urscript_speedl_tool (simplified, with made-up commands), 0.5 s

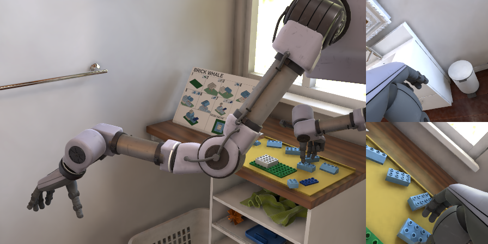R 485 701 1570, 0 100 0, 66 0 75, 44, tips 15 17 124, 23 76 125, 5 76 126, -11 41 66, -27 38 60. L -311 605 1018, 0 100 0, 89 0 -46, 96, tips 15 12 123, 26 -105 124, 5 -106 125, -16 -106 122, -40 -102 103. Base. Camera 758, 0 34 94, 100 -1 0

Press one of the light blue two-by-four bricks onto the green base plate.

right: speedl(in_tool([-0.003, 0.000, 0.048, 0.00, 0.00, 0.00]), a=5)
right: rq_move(173)
right: set_thumb([0.000, 0.015, 0.000])
right: set_index([0.000, -0.013, 0.000])
right: set_middle([0.000, -0.017, 0.000])
right: set_ring([0.000, 0.000, 0.000])
right: set_little([0.000, 0.000, 0.000])
left: speedl(in_tool([0.000, 0.000, 0.000, 0.00, 0.00, 0.00]), a=5)
left: rq_move(0)
left: set_thumb([0.000, 0.000, 0.000])
left: set_index([0.000, 0.000, 0.000])
left: set_middle([0.000, 0.000, 0.000])
left: set_ring([0.000, 0.000, 0.000])
left: set_little([0.000, 0.000, 0.000])
set_base([0.000, 0.000, 0.000])
